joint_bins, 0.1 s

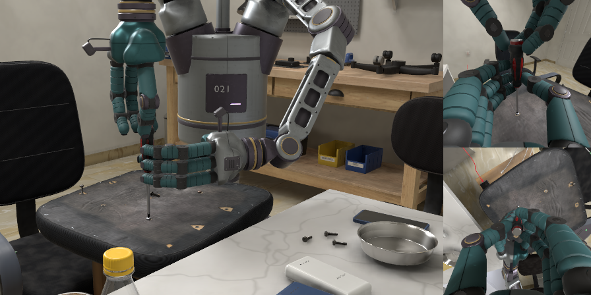R joints -11 59 -30 69 7 54 150, 844 -264 207, 1 1 -100, -94 -35 -1, 31, tips 0 -28 232, 37 8 232, 0 31 234, -37 19 235. L joints 18 98 26 56 58 54 -58, 835 -242 112, 22 -98 -1, -98 -22 1, 15, tips 0 22 231, 37 -26 234, 0 -21 233, -37 -15 234. Torso joints 175. Camera 2074 -178 461, -97 8 -25, 8 100 1

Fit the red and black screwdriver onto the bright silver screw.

128 128 128 128 128 128 128 47 128 132 128 128 126 128 128 124 128 128 125 128 128 128 128 128 128 128 128 0 128 128 128 128 128 128 128 128 128 128 128 128 128
